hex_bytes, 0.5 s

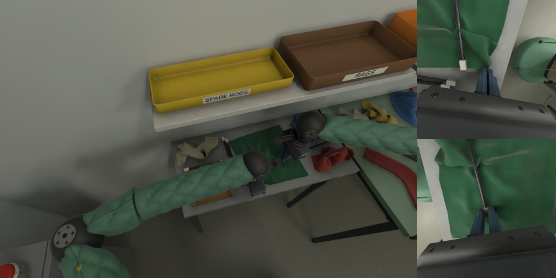R 284 730 357, -16 98 -8, -43 0 90, 11. L 148 733 240, 13 99 3, 21 0 -98, 2. Base. Camera 748, -2 85 52, 100 3 0

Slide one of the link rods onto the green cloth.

7147827E17BF80A922FEF80A8007FF800800800F45800800800
